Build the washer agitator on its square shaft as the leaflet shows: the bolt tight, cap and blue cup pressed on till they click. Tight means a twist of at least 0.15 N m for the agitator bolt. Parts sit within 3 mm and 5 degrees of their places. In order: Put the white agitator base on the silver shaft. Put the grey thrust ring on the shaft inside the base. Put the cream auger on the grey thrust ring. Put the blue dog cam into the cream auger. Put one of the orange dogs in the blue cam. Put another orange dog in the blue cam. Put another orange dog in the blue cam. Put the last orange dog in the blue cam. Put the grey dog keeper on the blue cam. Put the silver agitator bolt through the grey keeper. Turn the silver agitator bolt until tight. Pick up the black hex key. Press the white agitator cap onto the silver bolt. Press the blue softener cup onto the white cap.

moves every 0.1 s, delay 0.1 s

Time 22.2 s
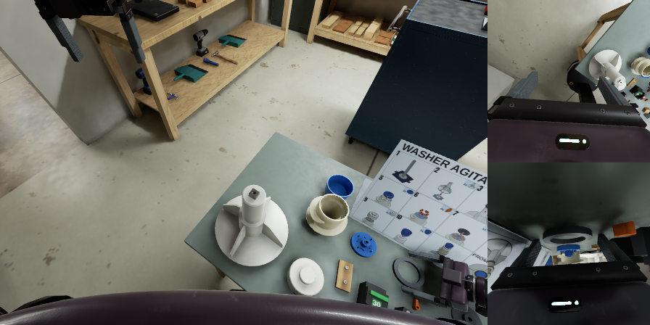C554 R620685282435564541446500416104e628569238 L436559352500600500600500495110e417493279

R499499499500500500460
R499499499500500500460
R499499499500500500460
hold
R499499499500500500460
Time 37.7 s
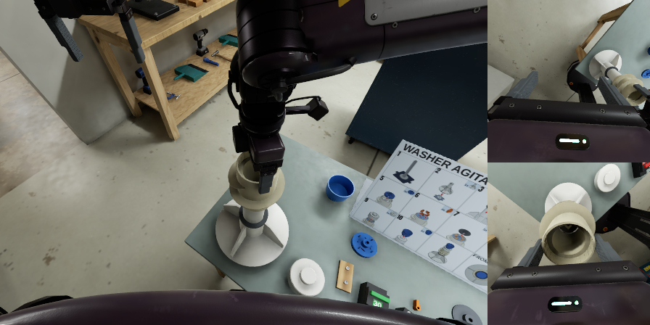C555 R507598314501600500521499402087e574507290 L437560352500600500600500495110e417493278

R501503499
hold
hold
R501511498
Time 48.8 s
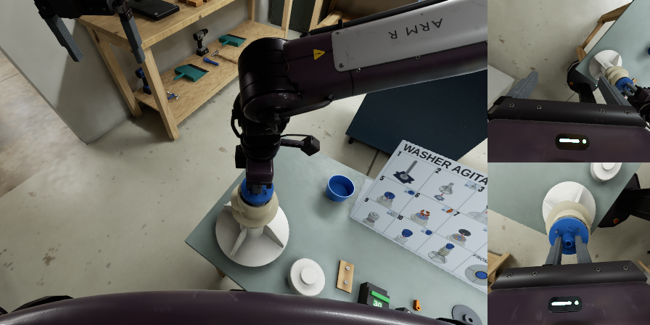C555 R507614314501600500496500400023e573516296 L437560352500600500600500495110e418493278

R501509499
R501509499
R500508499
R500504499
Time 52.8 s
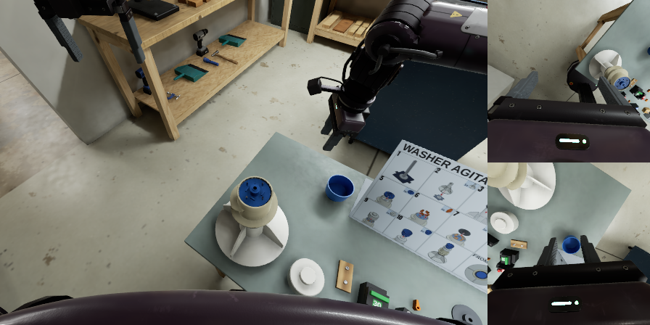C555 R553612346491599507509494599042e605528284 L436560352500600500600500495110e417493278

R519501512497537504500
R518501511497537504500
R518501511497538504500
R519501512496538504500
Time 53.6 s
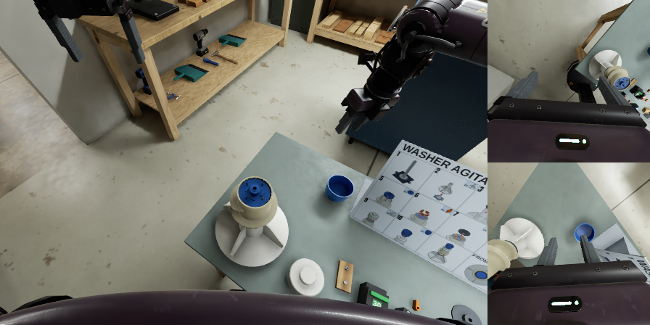C555 R571613358487599509597511522042e608533283 L436560352500600500600500495110e417493278

R518500512496537505500e497507505
R518501511496536504500e496507506
R516501509496531504500
R512500507497525504500
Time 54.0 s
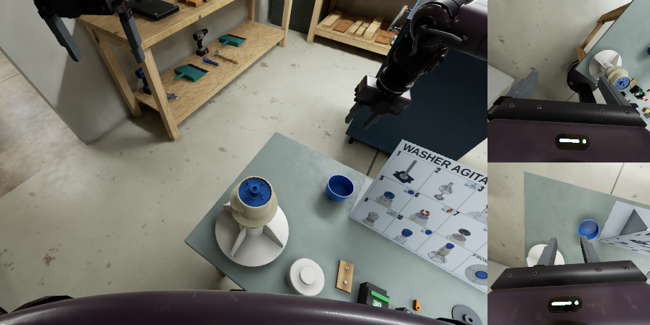C555 R578614363485598510595517472042e607535284 L436559352500600500600500495110e417493278

R507500504498517502500
R503499501
R500499499500501500500
hold
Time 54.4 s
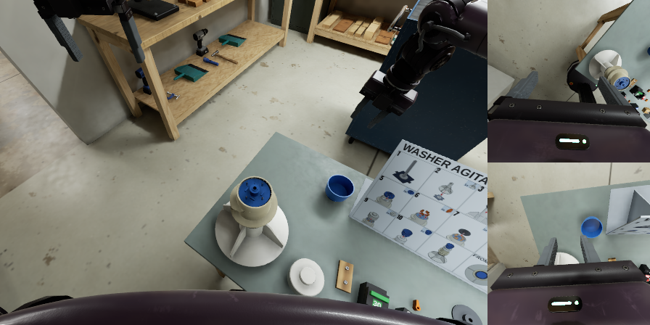C555 R583614366484598511579519442042e607537285 L436559351500600500600500495110e417493277

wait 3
R498499498
hold
R499499498
hold
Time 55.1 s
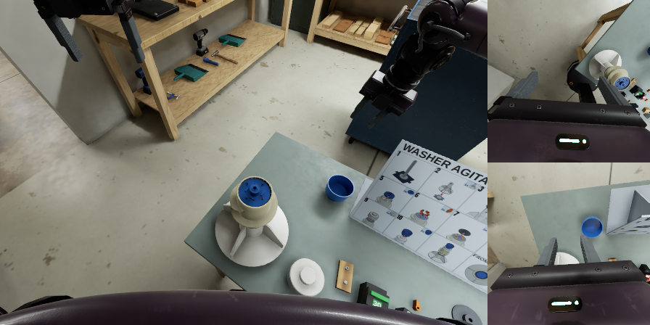C555 R583614366484598511579519442042e607537285 L436559351500600500600500495110e417493277

hold
B500498499
B498492496
B496483491
B493475486
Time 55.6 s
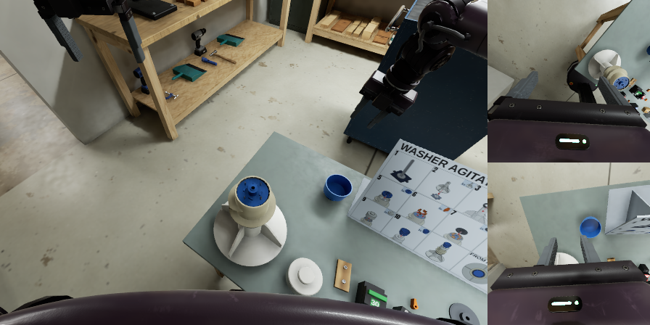C555 R583614366485598511580519442042e607537285 L437560351501600500600499495110e417493277

B491467481
B489460477
B488453474
B487449471
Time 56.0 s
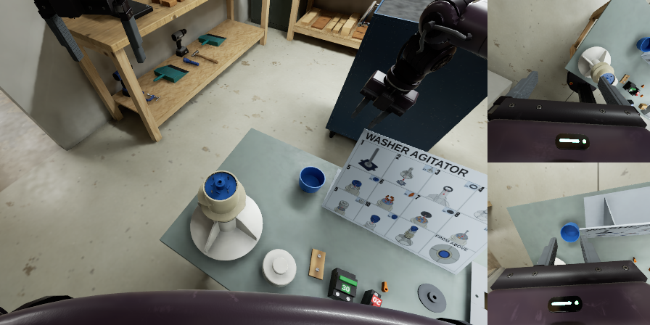C555 R583614366484598511579519442042e604537287 L437559351500600500600500495110e414493277

B485445469
B484443468
B484441467
B484442466
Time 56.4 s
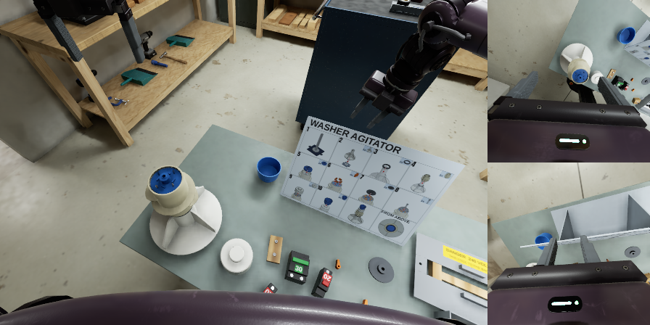C555 R583614366484598511579519442042e603537287 L436559351500600500600500495110e413493277

B484443467
B485445469
B487449471
B488454474
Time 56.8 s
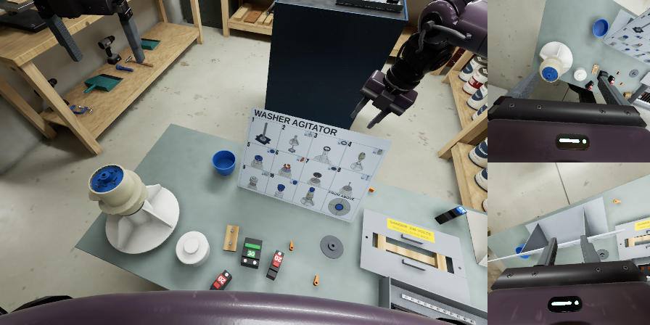C555 R583614366484598511579519442042e603537287 L436559351500600500600500495110e413493277

B489460478
B491467482
B494475486
B496483490
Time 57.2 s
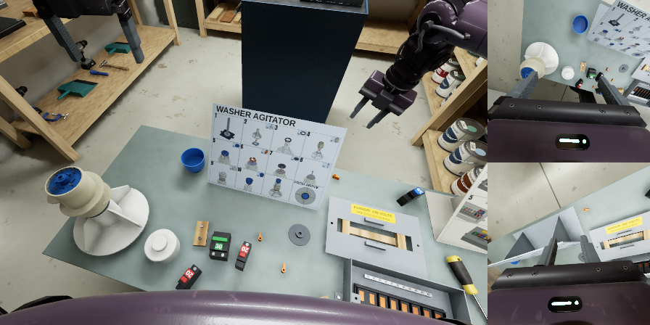C554 R582614366484598511579519442042e604537287 L436559352500600500600500495110e414493278

B498491495
hold
hold
hold
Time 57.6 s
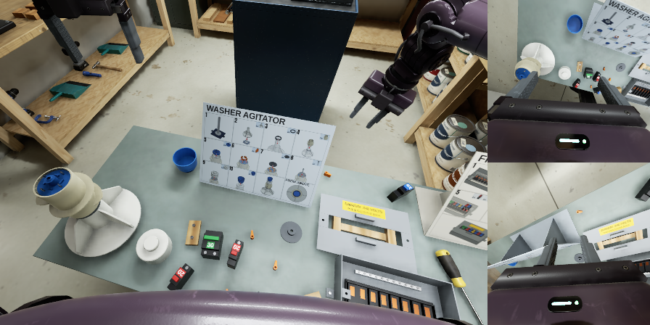C555 R582614366484598511579519442042e606537286 L436559352500600500600500495110e416493278

hold
hold
hold
hold
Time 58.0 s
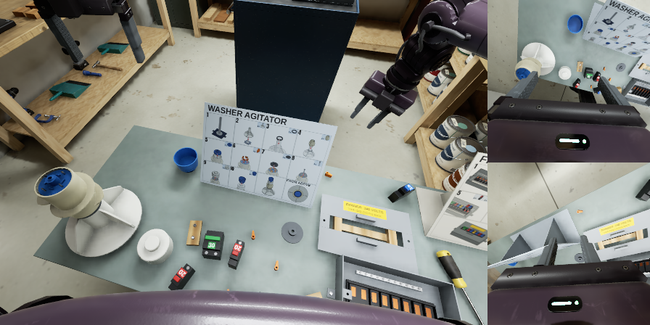C555 R583614366484598511579519442042e607537285 L436559351500600500600500495110e417493278

hold
hold
R499501498
R502515497
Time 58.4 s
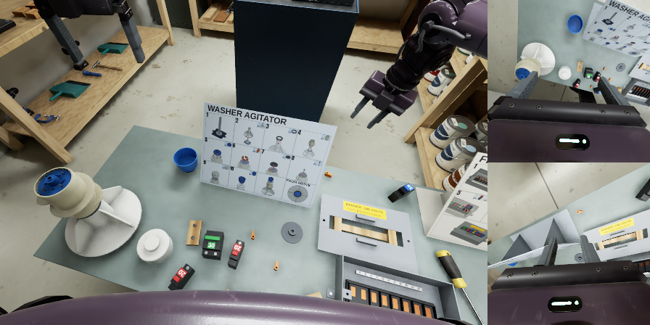C555 R583614366484598511579519442042e607537285 L436559351500600500600500495110e417493277

R504531495
R506544494
R508552493
R508556493e501524503
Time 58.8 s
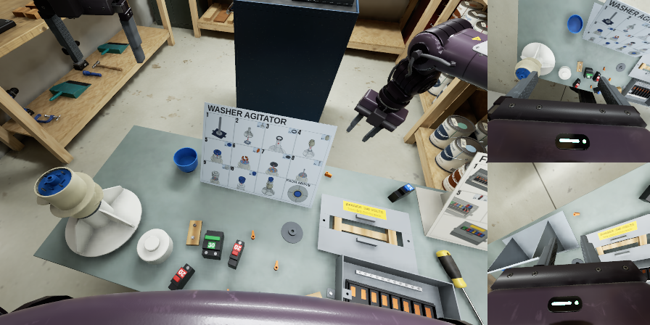C555 R585630365484598511579519442042e608543285 L436559352500600500600500495110e417493278

R507556493501501500500e498524504
R507556493e495526506
R507556493e491526506
R504553494
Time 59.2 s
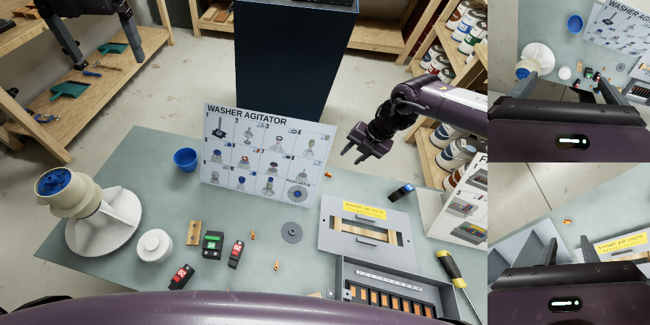C555 R588656362484598511579519442042e608553286 L436559351500600500600500495110e417493278

R500546498
R489534504
R480521510
R479512510
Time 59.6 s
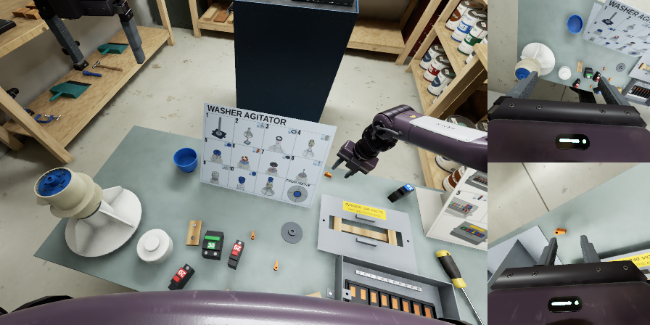C555 R586675363484598511579519442042e602565289 L436560351500600500600500495110e416493278

R484507507
R492503503
hold
hold
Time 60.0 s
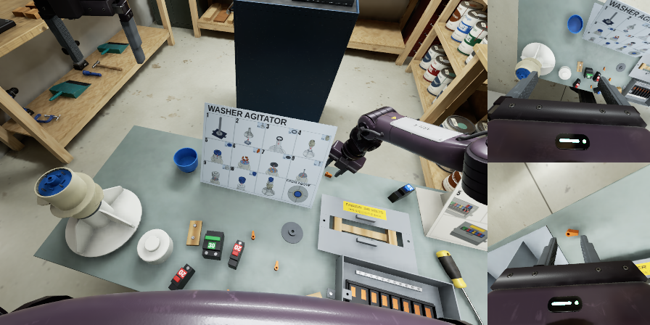C555 R581678366484598511579519442042e596569293 L436560351500600500600500495110e417493277

hold
R501508498
R501516498500501499500
R500517498
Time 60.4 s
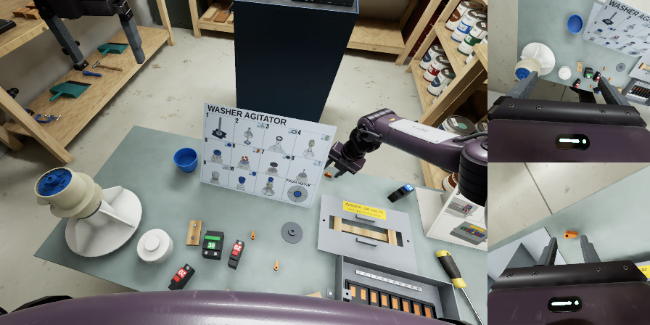C555 R581681366485598511579519442042e595570294 L436560351500600500600500495110e417493278

R500512499
R500506498
hold
hold
